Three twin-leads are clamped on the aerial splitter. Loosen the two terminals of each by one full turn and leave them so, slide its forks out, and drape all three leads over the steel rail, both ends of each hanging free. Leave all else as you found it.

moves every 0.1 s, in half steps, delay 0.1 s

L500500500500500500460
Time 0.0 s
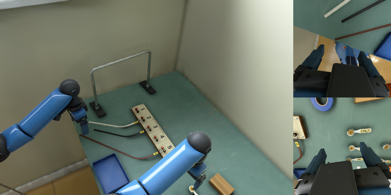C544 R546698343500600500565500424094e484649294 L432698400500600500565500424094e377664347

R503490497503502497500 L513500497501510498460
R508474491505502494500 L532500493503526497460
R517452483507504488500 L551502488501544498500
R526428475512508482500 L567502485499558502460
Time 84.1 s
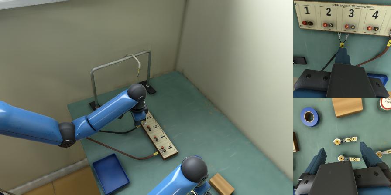C544 R556701334525596516557499418094e482683287 L497702410501599512538511408000e429672370

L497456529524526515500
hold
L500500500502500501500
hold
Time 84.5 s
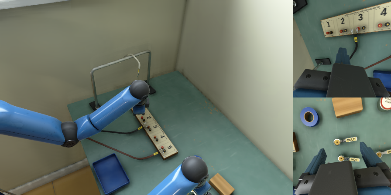C544 R556701334525596516557499418094e482683287 L497690418497593535512535407000e432670369

hold
L503516497494492498528
L506532492490482497500
L508542491487476497500
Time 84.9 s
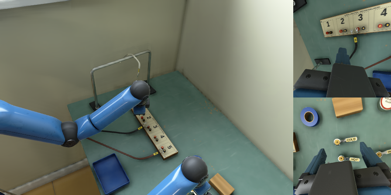C544 R556701334525596516557499418094e482683287 L497690418496594535513535407000e432669370

L509546489484474494500
L509548489484472494500
L509548489484472494500
L509548489484474494500
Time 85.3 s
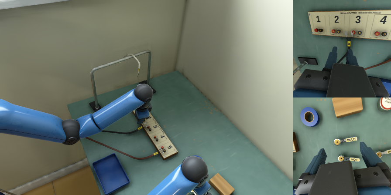C544 R556701334525596516557499418094e482683287 L499700416494597524531524408028e433668371

L509544489487478494500
L507538495493486496500
L501532498496494499500
L499528502498498499500
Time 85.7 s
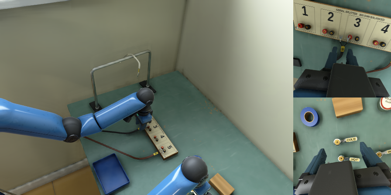C544 R556701334525596516557499418094e482683287 L501711414493599512549513414028e433667373

L497524503
L499514502
L500504500
hold
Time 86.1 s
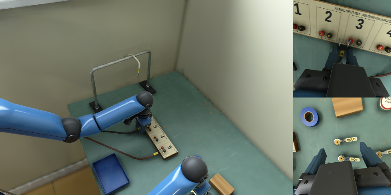C544 R556701334525596516557499418094e482683287 L500717414494599511550512414028e433668373

hold
L500498500500500500472
hold
hold
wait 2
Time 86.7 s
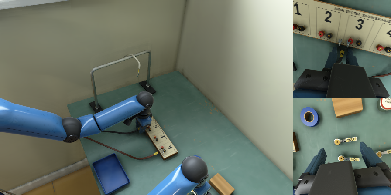C544 R556701334525596516557499418094e482683287 L501717414494599511550512414028e433668373

hold
hold
hold
L497488497
L494466498
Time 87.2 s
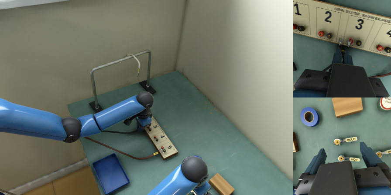C544 R556701334525596516557499418094e482683287 L501717414494599511550512414009e433668373

L492442504505506504500
L489422514512516510500
L490414528523530516500
L490414544532542524500
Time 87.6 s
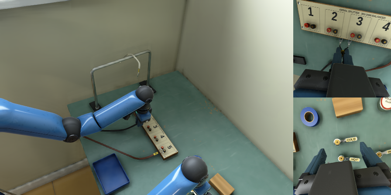C544 R556701334525596516557499418094e482683287 L499707415493599514546516413009e434667373

L489410551537548530500
L488404550539548535500
L486396543538546542500
L482386534537544546500
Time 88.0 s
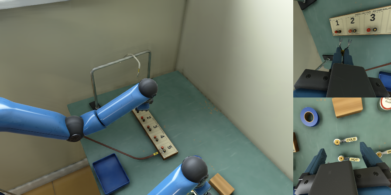C544 R556701334525596516557499418094e482683287 L497687424484590541512543410009e438663371

L477378525535538552500
L472370516533532558500
L466368503527524561500
L462370492525516562500
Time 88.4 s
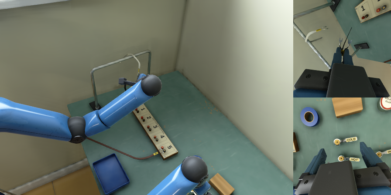C544 R556701334525596516557499418094e482683287 L492662431473567569466560428009e443660367

L462372487520510558500
L462374487513502550500
L464380494508498538500
L471388504502496523500
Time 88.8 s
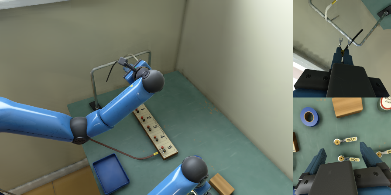C544 R556701334525596516557499418094e482683287 L483630429456537582433547443009e447656364

L477394515500498513500
L479396522
L484412520
L487434515
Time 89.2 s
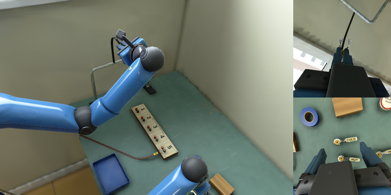C544 R556701334525596516557499418094e482683287 L478606432451532581428539442009e453644368

L492460509
L497482503
hold
hold
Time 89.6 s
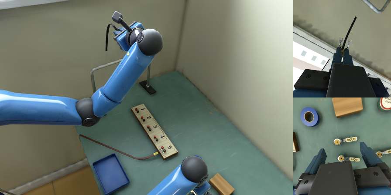C544 R556701334525596516557499418094e482683287 L476596434451531581428539442009e455638371

hold
hold
hold
L500500500
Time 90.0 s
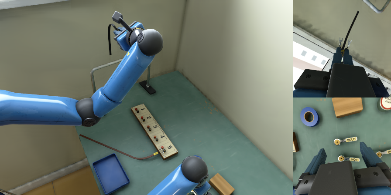C544 R556701334525596516557499418094e482683287 L476596434451531581428539442009e455638370

hold
hold
hold
hold
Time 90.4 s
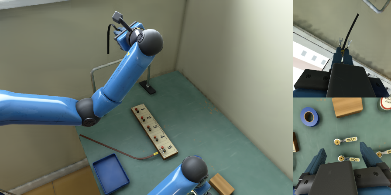C544 R556701334525596516557499418094e482683287 L476596434451531581428539442009e455638370

hold
hold
hold
hold
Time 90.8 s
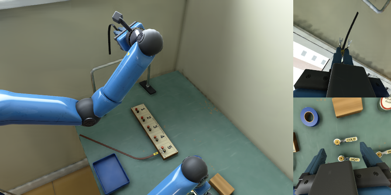C544 R556701334525596516557499418094e482683287 L476596434451531581428539442009e455638370

hold
hold
hold
hold
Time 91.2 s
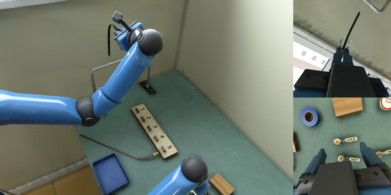C544 R556701334525596516557499418094e482683287 L476596434451531581428539442009e455638370

hold
hold
hold
hold
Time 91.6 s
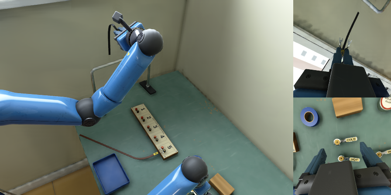C544 R556701334525596516557499418094e482683287 L476596434451531581428539442009e455638370

L489500514
L477500531
L467502543
L466506547
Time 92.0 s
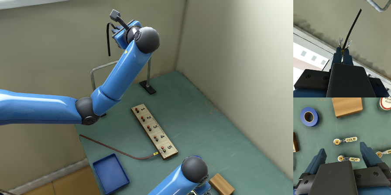C544 R556701334525596516557499418094e482683287 L473597439451531581428539442009e454639373

L467522543
L474540535
L483564524
L489586514
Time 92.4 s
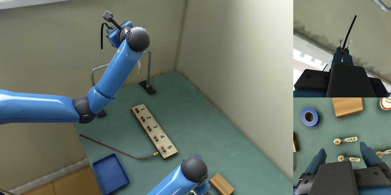C544 R556701334525596516557499418094e482683287 L467603448451531581428539442009e449645378

L495596506498498499500
L499596502497498497500
L505598491493500496500
L511598483488500495500
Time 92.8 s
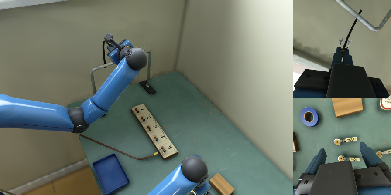C544 R556701334525596516557499418094e482683287 L466625449451533581429539441009e441657376

L515596479487500494500
L515592476487500494500
L511586483494500498500
L505580494504500501500
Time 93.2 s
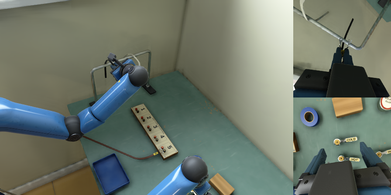C544 R556701334525596516557499418094e482683287 L469646444452542577431536438009e436665372

L496572505512500505500
L489564514519502508500
L482554522522502511500
L481544526524500512500
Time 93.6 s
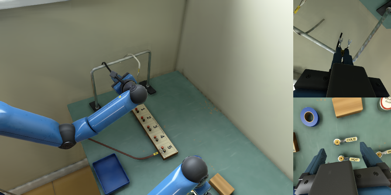C544 R556701334525596516557499418094e482683287 L468662446451530582428539442009e429672369

L483536524524500512500
L485528519521500509500
L492514509
L497504503
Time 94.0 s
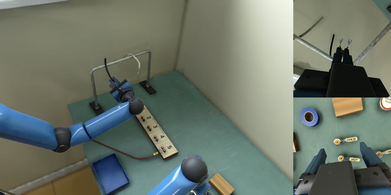C544 R556701334525596516557499418094e482683287 L464669451449513585426543449009e423677368

L500498500500500500500
hold
hold
hold
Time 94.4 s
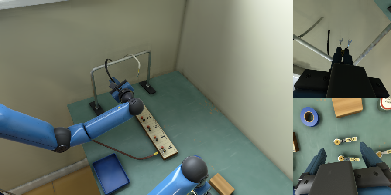C544 R556701334525596516557499418094e482683287 L464669451449513585425543449009e423677368

hold
L498500499
hold
hold
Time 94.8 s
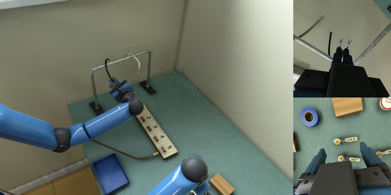C544 R556701334525596516557499418094e482683287 L464669451449513585426543449009e423677368

hold
hold
L500500500500500500537
hold
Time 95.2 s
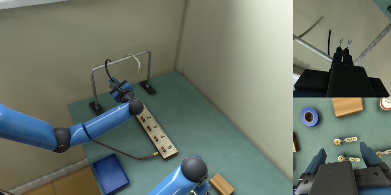C544 R556701334525596516557499418094e482683287 L464669451449513585426543449009e423677368

L500498500
hold
hold
hold
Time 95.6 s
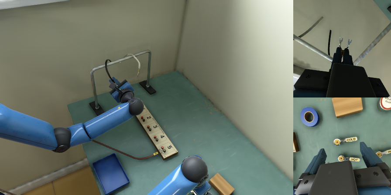C544 R556701334525596516557499418094e482683287 L464669451449513585426543449009e423677368

hold
hold
hold
hold
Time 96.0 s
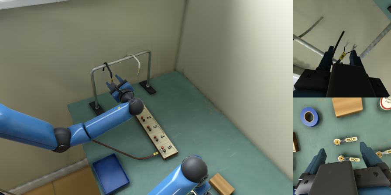C544 R556701334525596516557499418094e482683287 L464669451449513585426543449046e423677368

hold
hold
hold
L511498483
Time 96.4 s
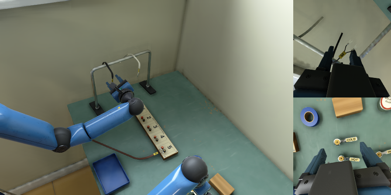C544 R556701334525596516557499418094e482683287 L464669451449513585426543449046e423677368

L525498466501500498482
L540502448498500493500
L550510435494500485500
L556528438488500467500
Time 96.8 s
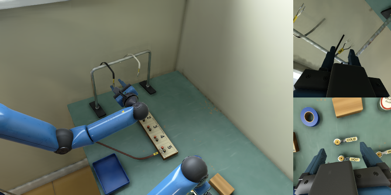C544 R556701334525596516557499418094e482683287 L471670442450516585427545448030e426676365

L558548445482498449500
L559558447479494441500
L559558447477492440500
L557558443474488440500
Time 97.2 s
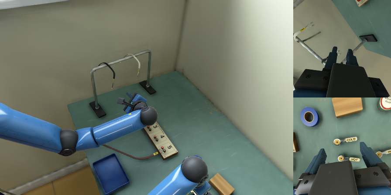C544 R556701334525596516557499418094e482683287 L484680429459545579450562439028e432672362

L559556437470482442500
L560552430468478445500
L561548426467474449500
L559546422463470454500
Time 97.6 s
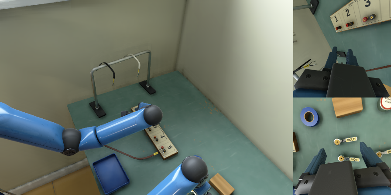C544 R556701334525596516557499418094e482683287 L496691417473572564482562423028e436669360

L559540416460468457500
L557534412456466462500
L556530409454462468500
L551526413455462473500
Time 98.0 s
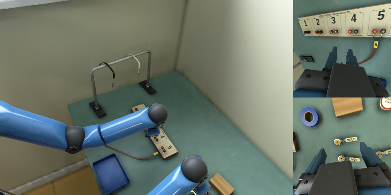C544 R556701334525596516557499418094e482683287 L509700398487593534520536409028e440665360

L545526420458466479500
L531530443470476486500
L518534468484486492500
L509538486491494495500
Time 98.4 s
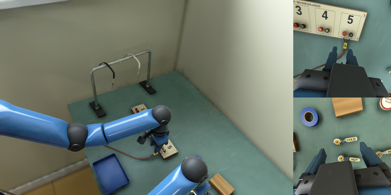C544 R556701334525596516557499418094e482683287 L518707381498600504546505411028e443662361

L503540497
L499538502
L499532502
L500518500
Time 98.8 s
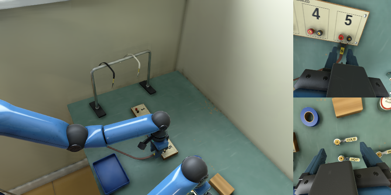C544 R556701334525596516557499418094e482683287 L519716379499600500548500412028e442663361

hold
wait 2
L500498500500500500472
hold
hold
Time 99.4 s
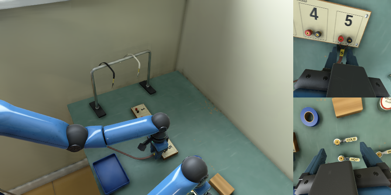C544 R556701334525596516557499418094e482683287 L519718379500600500548500412028e442663361

hold
hold
hold
L500500500
L495500496
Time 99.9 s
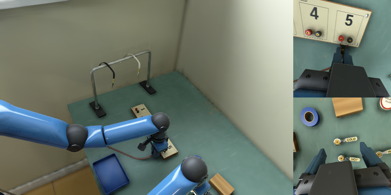C544 R556701334525596516557499418094e482683287 L519718379499600500548500413009e442663361

L489498494
L485498490
L484500492
L484500492
